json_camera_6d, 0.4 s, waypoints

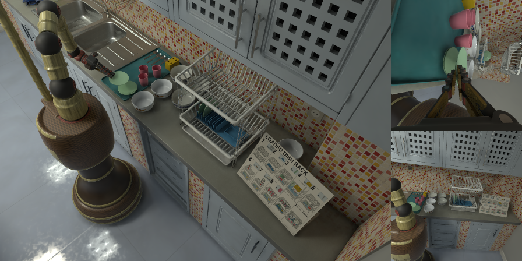R -570 -369 1964, 83 53 16, 43 -43 -79, 4. Base. Camera 1424, 0 -61 -79
{"arm": {"position": [-0.570, -0.369, 1.964], "rotation": [0.356, -0.728, 0.586, 0.430, -0.429, -0.794], "gripper": 0.004}, "base": [0.000, 0.000, 0.000]}

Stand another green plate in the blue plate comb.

{"arm": {"position": [-0.473, -0.322, 1.863], "rotation": [0.392, -0.762, 0.515, 0.534, -0.267, -0.802], "gripper": 0.000}, "base": [0.000, 0.000, 0.000]}
